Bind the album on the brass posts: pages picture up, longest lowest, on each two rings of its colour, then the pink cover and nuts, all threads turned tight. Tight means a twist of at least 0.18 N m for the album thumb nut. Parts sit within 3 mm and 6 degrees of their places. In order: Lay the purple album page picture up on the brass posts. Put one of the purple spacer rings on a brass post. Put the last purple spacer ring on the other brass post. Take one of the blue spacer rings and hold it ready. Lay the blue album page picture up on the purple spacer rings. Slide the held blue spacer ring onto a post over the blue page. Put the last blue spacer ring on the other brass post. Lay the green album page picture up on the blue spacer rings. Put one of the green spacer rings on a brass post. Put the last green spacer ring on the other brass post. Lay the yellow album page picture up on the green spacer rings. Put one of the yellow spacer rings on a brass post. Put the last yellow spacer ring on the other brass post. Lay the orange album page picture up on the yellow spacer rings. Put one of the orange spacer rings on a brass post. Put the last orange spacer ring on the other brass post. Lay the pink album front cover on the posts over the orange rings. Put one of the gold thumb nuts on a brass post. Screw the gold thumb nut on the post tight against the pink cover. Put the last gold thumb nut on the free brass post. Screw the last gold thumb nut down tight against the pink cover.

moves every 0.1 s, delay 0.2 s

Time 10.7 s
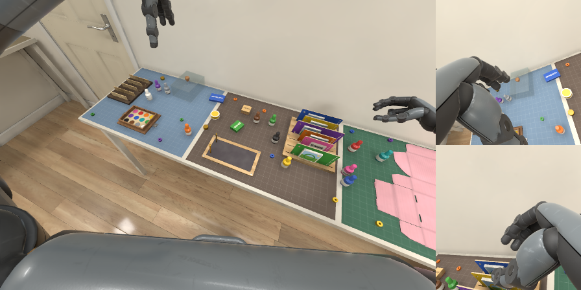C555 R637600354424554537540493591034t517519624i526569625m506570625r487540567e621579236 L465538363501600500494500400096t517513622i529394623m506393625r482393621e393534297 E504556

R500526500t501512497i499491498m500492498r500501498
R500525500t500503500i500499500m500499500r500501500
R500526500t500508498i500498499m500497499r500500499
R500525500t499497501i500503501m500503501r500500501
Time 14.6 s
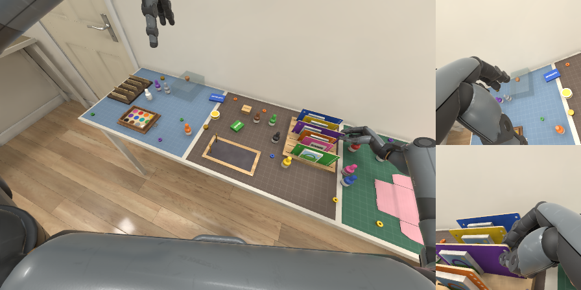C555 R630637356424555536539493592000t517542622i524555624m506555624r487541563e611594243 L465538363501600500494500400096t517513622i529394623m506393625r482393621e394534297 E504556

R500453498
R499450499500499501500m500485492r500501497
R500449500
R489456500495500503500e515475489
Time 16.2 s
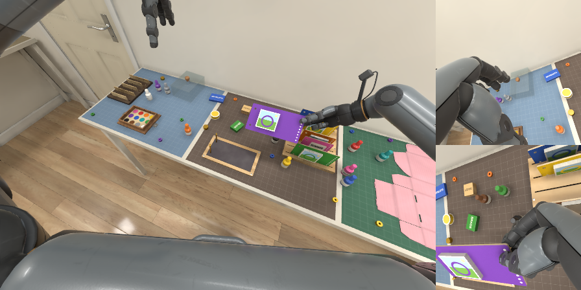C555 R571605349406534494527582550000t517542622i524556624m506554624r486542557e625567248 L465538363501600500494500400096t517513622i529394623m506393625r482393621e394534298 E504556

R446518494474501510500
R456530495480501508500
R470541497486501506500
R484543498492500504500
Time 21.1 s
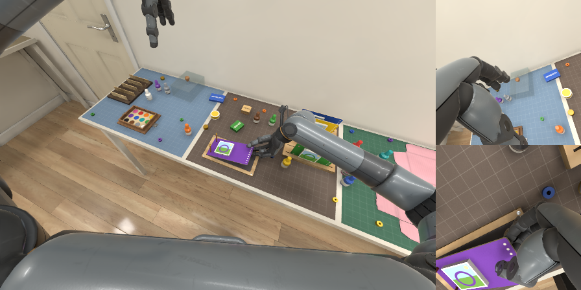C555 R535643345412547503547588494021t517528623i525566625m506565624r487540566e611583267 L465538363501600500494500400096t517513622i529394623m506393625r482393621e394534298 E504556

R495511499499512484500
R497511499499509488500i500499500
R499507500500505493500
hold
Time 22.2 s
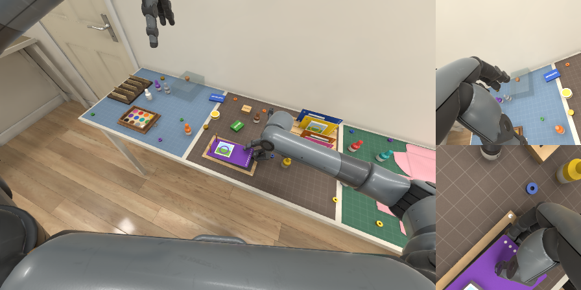C555 R534649346432571519568571481021t517528624i525565625m506565624r487540566e607585273 L465538363501600500494500400096t517513622i529394623m506393625r482393621e394534297 E504556

Li500501500m500554466r505562472
Lm500540455r504553453
Rm500502500 Lm500517466r501526453
hold
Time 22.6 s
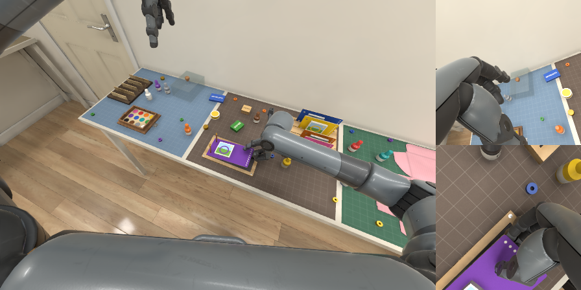C555 R534649346432571519568571481021t517528624i525565625m506565625r487540566e607585273 L465538363501600500494500400079t517513622i529395624m506439609r486434615e394534297 E504556

Lr500500491
Lm500501498r500500497
hold
Rm500503501e496510495
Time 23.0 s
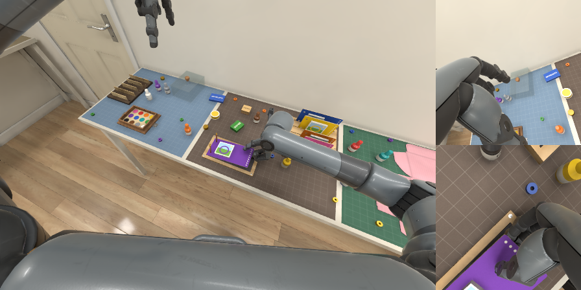C555 R534649346432571519568571481021t517528624i525565625m506565624r487540566e607585273 L465538363501600500494500400071t517513622i529395624m506456576r487460569e394534297 E504556

Re492518491
R503500499 L498507500t500495502i499510502
R508501496e502504491 L493519500t500489502i499516500
R513499494 L488533501t500489501i499515497
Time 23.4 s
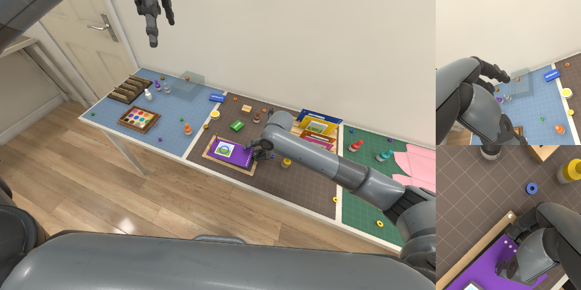C555 R534649345432570519568571481021t517528624i525565625m506565624r487540566e605589271 L465538363501600500494500400070t517513622i529396624m506457575r487460567e394534297 E504556

R514497493 L485543502t500490500i499511491
R513487495 L484549502t500491495i499511485
R510472496m500499500 L483551502t500488488i499511488
R506458497 L482551501t500488485i499511494
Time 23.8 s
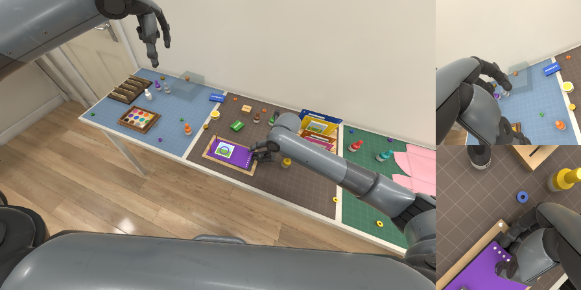C555 R539648343432571519568571481022t517528624i525565625m506567625r487540566e607589267 L460554364501600500494500400046t517499623i527416618m506457575r487460567e388539292 E504556

R502447498 L482551501t500489489i499509499e487507478
R500440500 L483550502t500490495i500505500
R499438500 L483550502t500494499i500501499
R502438499 L483551502t500496499i499507498m500500499r500499498
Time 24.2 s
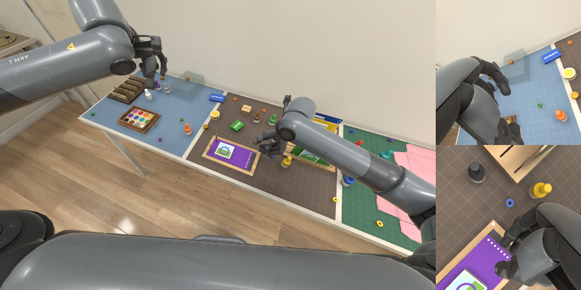C555 R542628342432570520568571481021t517528624i525565625m506566625r487540566e612583266 L452576365500600500494501400024t517484609i526430609m506457575r487460567e382544283 E504556

R507439497e510470508 L483551502t500501499i500502500m500499500r500500499
R519446491502500498500e517464496 L483550502500500500500t500497500i500500501
R533456484504500496500e522467478 L483550502t500498499i500501500
R545470478505500495500 L483550501t501491498i500508497m500500497r500499498
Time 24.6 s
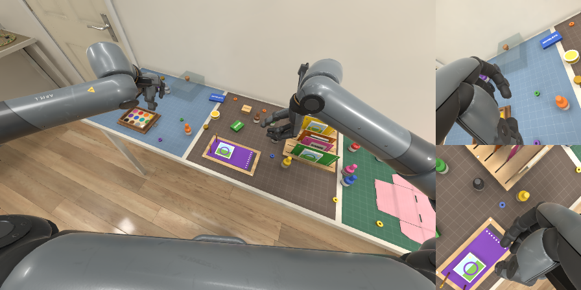C555 R544603341432571520568571481021t517528624i525565625m506566625r487540566e615573270 L445598366500600500494500400018t517479607i526434608m506456574r487460566e379549276 E504556

R553485476506501495500 L484549501500500500500t500499500i500499500m500501500r500500501
R553495475506501495500e517475439 L485548502r500500501
R549499476506500495500e507499443 L485546502t499502501m500500502
R547500478506500495500e499517449 L485544502
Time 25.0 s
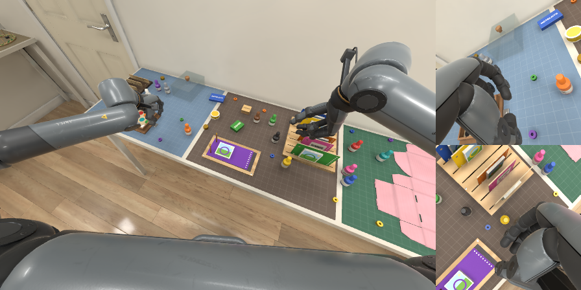C555 R564592332438573527573567486021t517528624i525565625m506566625r487540566e625559254 L437620367500600500494500400012t518474607i526435608m506456574r487460566e378556273 E504556

R550501476506501494500e494526446 L485545503
R554500474506501494500 L486545502
R557500472506502494500e485519445 L491539501
R557501471506502494500e482513447 L496529500
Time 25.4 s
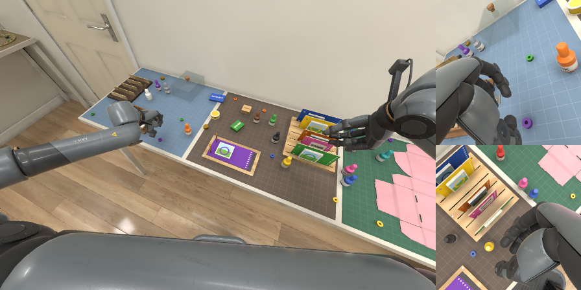C555 R585592322444575534578562492021t517528624i525565625m506566625r487540566e626563230 L431639368500600500494500400015t517475608i526432609m506456575r487460567e379564272 E504556

R556501471506502494500e479514452 L498515500
R556501470506502494500e475518458
R555501468506501494500e473516462
R553501465506501493500e470519466
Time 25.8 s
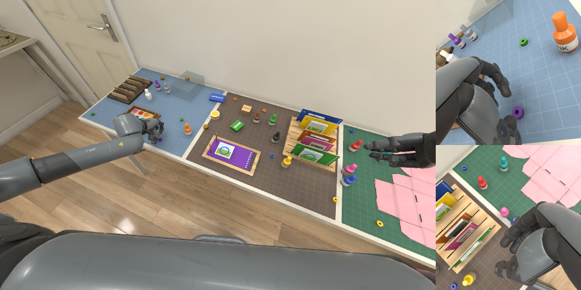C555 R609591310450576542583556496021t517528624i525565625m506566625r487540566e619571207 L429650368500600500494500400015t517475608i526432609m506456575r487460567e381571272 E504556

R550501462507502493500e467521471
R548501460507502494500
R544503458507502494500
R541508458507502493500
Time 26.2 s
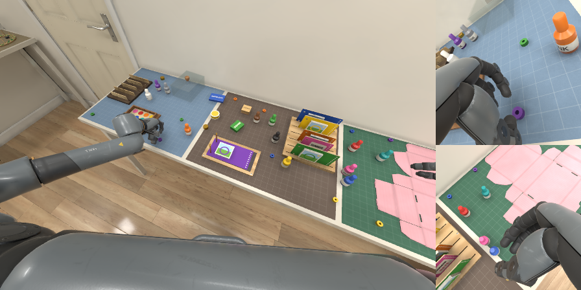C555 R629592297457576549587550499021t517528624i525565625m506566625r487540566e606579192 L429650368500600500494500400015t517475608i526432609m506456575r487460567e381571271 E504556

R536518462506501494500
R530529469505501495500
R520540480503501497500
R511544489502501498500
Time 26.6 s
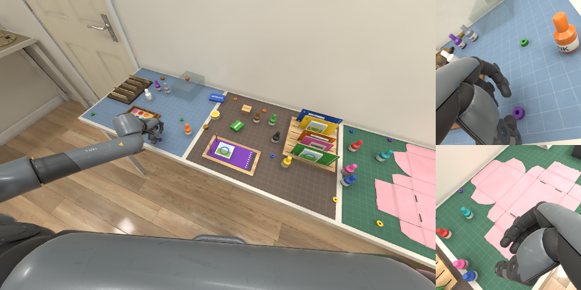C555 R648597278465574558591541503021t517528624i525565625m506566625r487540566e592585183 L429650368500600500494500400015t517475608i526432609m506456575r487460567e381571272 E504556

R504539496e485508499
R501529499
R500515500
R499505500
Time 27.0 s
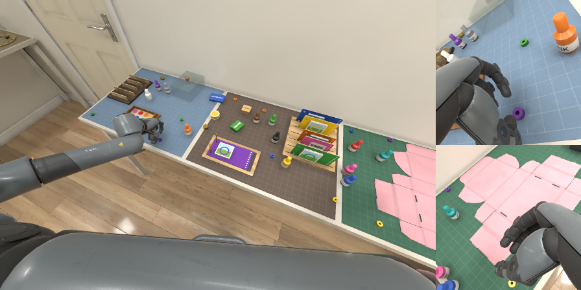C555 R653614274467573560592539503021t517528624i525565625m506566625r487540566e582590181 L429650368500600500494500400015t517475608i526432609m506456575r487460567e381571271 E504556

hold
hold
L499493500
L499488500
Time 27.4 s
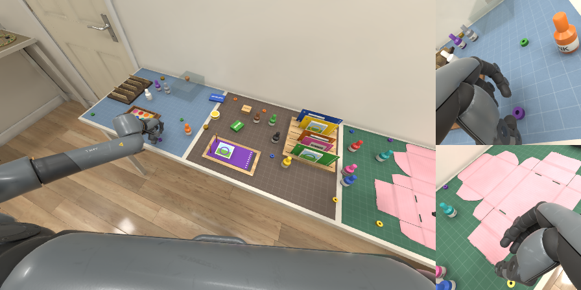C555 R653617274467573560592539503021t517528624i525565625m506566625r487540566e581591181 L429650368500600500494500400015t517475608i526432609m506456575r487460567e381571271 E504556

L500496500
L501509500
L501510500
R500500501
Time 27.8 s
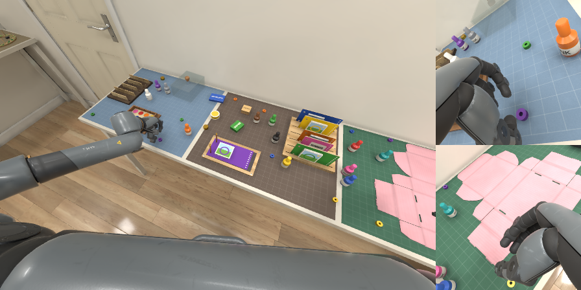C555 R653617274467573560592539503021t517528624i525565625m506566625r487540566e581591181 L429647368500600500494500400015t517475608i526432609m506456575r487460567e381570271 E504556

hold
hold
L499493500
L498489500
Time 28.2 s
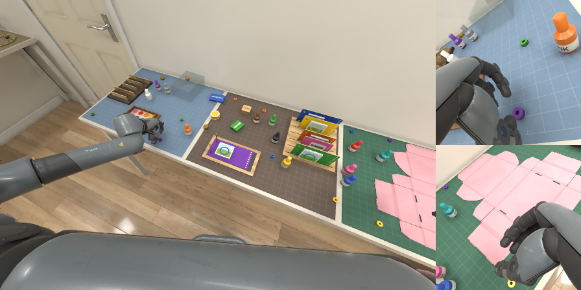C555 R653617274467573560592539503021t517528624i525565625m506566625r487540566e581591181 L429650368500600500494500400015t517475608i526432609m506456575r487460567e381571271 E504556

L499497500
L501508500
L501509500
hold
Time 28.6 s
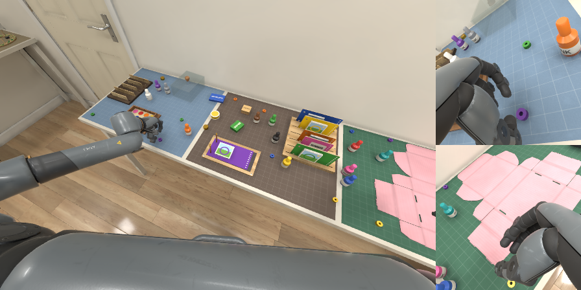C555 R653617274467573560592539503021t517528624i525565625m506566625r487540566e581591181 L429648368500600500494500400015t517475608i526432609m506456575r487460567e381570271 E504556

hold
hold
L500493500
L499489500
L500497500
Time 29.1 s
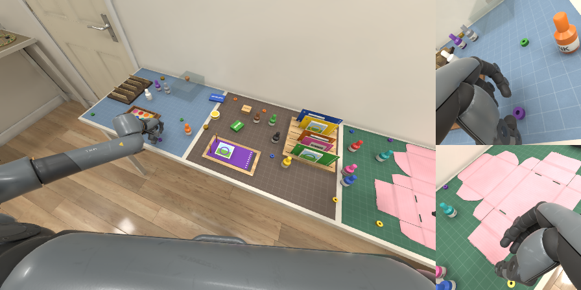C555 R653617274467573560592539503021t517528624i525565625m506566625r487540566e581591181 L429650368500600500494500400015t517475608i526432609m506456575r487460567e381571271 E504556

L501508500
L501509500
L500504500
hold
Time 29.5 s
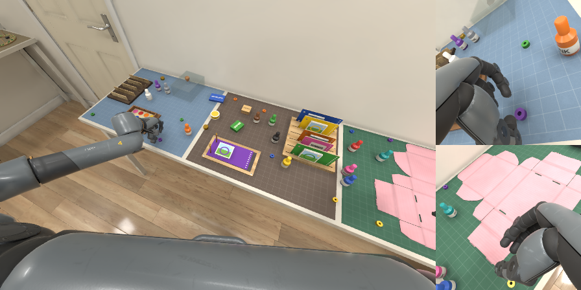C555 R653617274467573560592539503021t517528624i525565625m506566625r487540566e581591181 L429649368500600500494500400015t517475608i526432609m506456575r487460567e381571271 E504556

hold
L499493500e497492501
L499488500
L500496500
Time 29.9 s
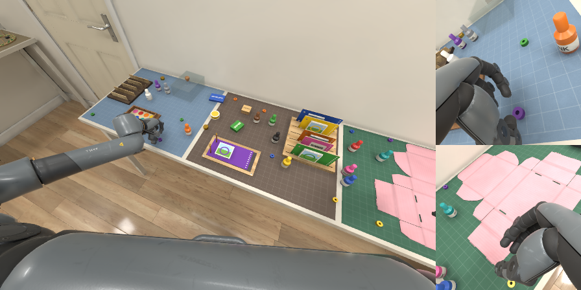C555 R653617274467573560592539503021t517528624i525565625m506566625r487540566e581591181 L429650368500600500494500400015t517475608i526432609m506456575r487460567e381572271 E504556

L501509500
L501510500
hold
hold
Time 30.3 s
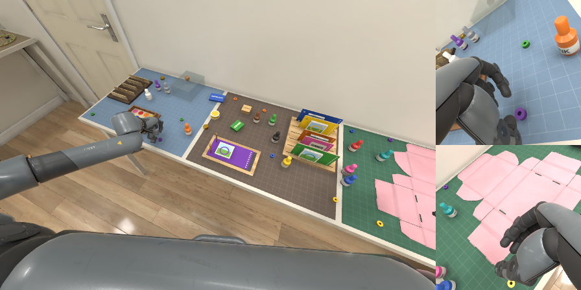C555 R653616274467573560592539503021t517528624i525565625m506566625r487540566e581591181 L429649368500600500494500400015t517475608i526432609m506456575r487460567e381570272 E504556

hold
L499493500
L498488500
L499496500
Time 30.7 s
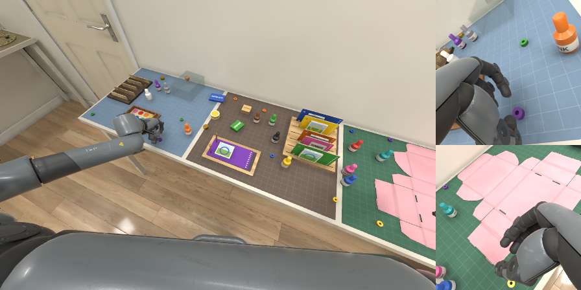C555 R653616274467573560592539503021t517528624i525565625m506566625r487540566e581591181 L429649368500600500494500400015t517475608i526432609m506456575r487460567e381571272 E504556

L501508500
L501509500
L501504500
hold
